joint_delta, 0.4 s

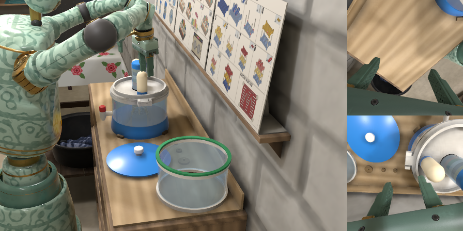R joints 143 37 -111 106 151 -101 76, 475 -159 299, 7 4 -100, -30 96 1, 47. L joints 108 56 -75 108 152 -137 -135, 475 281 249, 0 0 -100, -87 -49 0, 90. Torso joints 241. Base. Camera 221 -1633 848, 21 87 -44, 97 -23 2

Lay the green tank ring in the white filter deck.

R454637475526433473406483 L500500499500500500501500 B500500500
